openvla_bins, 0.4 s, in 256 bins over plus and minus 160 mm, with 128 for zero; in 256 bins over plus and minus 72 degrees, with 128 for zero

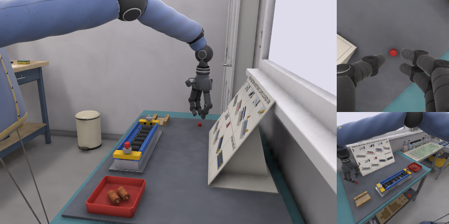R 146 3 1213, -2 95 30, -44 -28 86, 24, tips 0 -24 177, 15 23 178, -15 23 178. Base. Camera 442, 1 -95 -30

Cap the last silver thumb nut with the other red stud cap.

128 138 132 128 128 128 41 128 128 128 128 128 128 128 128 128 128 128 128
